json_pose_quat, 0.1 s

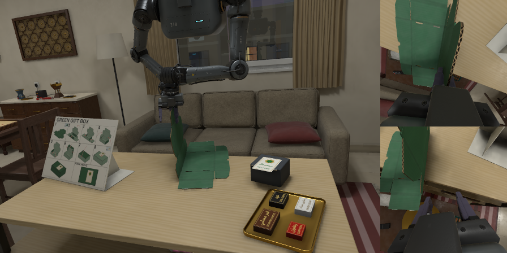R 138 -155 161, 57 15 -81, 41 -90 13, 60. L 330 -27 215, 0 -1 -100, 22 -98 1, 7. Base. Camera 1462 448 545, -90 -32 -29, -31 95 -10
{"right": {"position": [0.138, -0.155, 0.161], "rotation": [0.005, -0.925, -0.220, -0.310], "gripper": 0.060}, "left": {"position": [0.330, -0.027, 0.215], "rotation": [0.004, 0.994, 0.110, -0.001], "gripper": 0.007}, "base": [0.000, 0.000, 0.000]}

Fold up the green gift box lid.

{"right": {"position": [0.137, -0.155, 0.161], "rotation": [0.006, -0.925, -0.220, -0.311]}, "left": {"position": [0.349, -0.020, 0.215], "rotation": [0.003, 0.974, 0.227, 0.000], "gripper": 0.000}}
